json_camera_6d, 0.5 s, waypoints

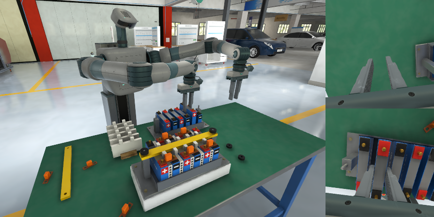R 154 4 986, 2 91 42, -91 19 -38, 27. L 443 -70 992, 1 91 42, -91 19 -38, 32. Base. Camera 538, -2 -91 -42
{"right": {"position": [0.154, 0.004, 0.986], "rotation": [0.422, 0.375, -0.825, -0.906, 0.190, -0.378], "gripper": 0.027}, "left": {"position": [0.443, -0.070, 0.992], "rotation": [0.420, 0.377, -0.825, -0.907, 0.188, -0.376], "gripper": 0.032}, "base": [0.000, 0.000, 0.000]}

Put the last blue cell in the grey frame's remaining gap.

{"right": {"position": [0.154, 0.029, 0.998], "rotation": [0.422, 0.375, -0.825, -0.906, 0.189, -0.378], "gripper": 0.000}, "left": {"position": [0.443, -0.070, 0.991], "rotation": [0.420, 0.377, -0.825, -0.907, 0.188, -0.376], "gripper": 0.032}, "base": [0.000, 0.000, 0.000]}
